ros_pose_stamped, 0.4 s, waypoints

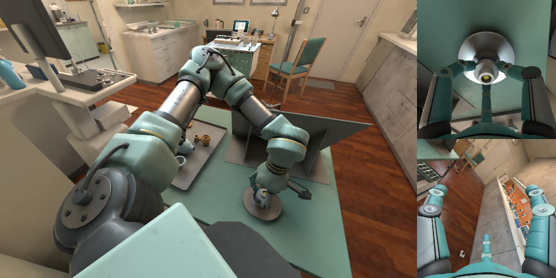R 295 -501 234, 90 43 -7, 42 -83 37, 142, tips 0 -82 147, 71 41 147, -71 41 147. L 391 149 54, 0 0 -100, -83 -56 0, 42, tips 0 29 146, 26 -15 146, -25 -15 146. Base. Head 50 42. Camera 78 62 548, 48 57 -67, 77 -64 0
right_pose: {position: {x: 0.2950, y: -0.5011, z: 0.2344}, orientation: {x: -0.671, y: -0.293, z: -0.681, w: 0.022}}
right_gripper: {position: 0.1421}
right_thumb: {thumb_x: 0.0000, thumb_y: -0.0818, thumb_z: 0.1467}
right_index: {index_x: 0.0707, index_y: 0.0408, index_z: 0.1467}
right_middle: {middle_x: -0.0707, middle_y: 0.0408, middle_z: 0.1467}
left_pose: {position: {x: 0.3913, y: 0.1487, z: 0.0541}, orientation: {x: 0.882, y: -0.471, z: 0.002, w: 0.000}}
left_gripper: {position: 0.0423}
left_thumb: {thumb_x: 0.0000, thumb_y: 0.0289, thumb_z: 0.1459}
left_index: {index_x: 0.0257, index_y: -0.0146, index_z: 0.1458}
left_middle: {middle_x: -0.0250, middle_y: -0.0147, middle_z: 0.1462}
base: {forward: 0.0000, left: 0.0000, turn_left: 0.000}
head: {pan: 0.872, tilt: 0.734}

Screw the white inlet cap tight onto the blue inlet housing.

right_pose: {position: {x: 0.2949, y: -0.5010, z: 0.2343}, orientation: {x: -0.671, y: -0.293, z: -0.681, w: 0.022}}
left_pose: {position: {x: 0.3907, y: 0.1491, z: 0.0541}, orientation: {x: 0.517, y: -0.856, z: -0.001, w: 0.001}}
left_gripper: {position: 0.0273}
left_thumb: {thumb_x: 0.0000, thumb_y: 0.0183, thumb_z: 0.1421}
left_index: {index_x: 0.0126, index_y: -0.0076, index_z: 0.1408}
left_middle: {middle_x: -0.0105, middle_y: -0.0057, middle_z: 0.1401}
head: {pan: 0.870, tilt: 0.734}
